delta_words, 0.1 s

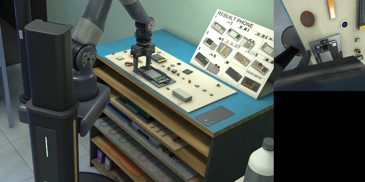R 70 845 1653, 0 100 0, 80 0 61, 62. Base. Camera 879, 3 51 86, 100 -6 0

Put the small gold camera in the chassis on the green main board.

R left 1 up 3 B500500500
